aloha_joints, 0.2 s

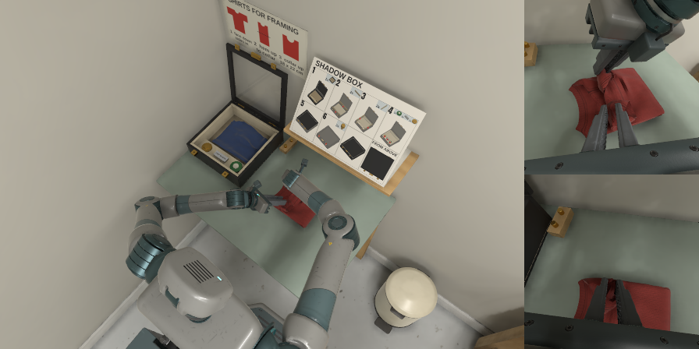R joints 78 -8 -115 59 -115 49 -95, 724 168 60, 42 15 -90, 4 -99 -15, 17. L joints 21 45 -47 114 26 -49 46, 605 190 62, 63 -37 -68, -27 -93 25, 16. Torso joints 824. Base. Camera 61 -284 1565, 35 36 -87, 61 -79 -9
[0.358, 0.789, -0.821, 1.995, 0.460, -0.850, 0.806, 0.13, 1.369, -0.147, -2.012, 1.038, -2.007, 0.860, -1.661, 0.13, 0.824, 0.000, 0.000, 0.000]

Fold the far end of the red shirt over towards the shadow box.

[0.384, 0.799, -0.814, 2.046, 0.480, -0.914, 0.819, 0.10, 1.411, -0.111, -2.001, 1.109, -1.996, 0.880, -1.654, 0.15, 0.824, 0.000, 0.000, 0.000]
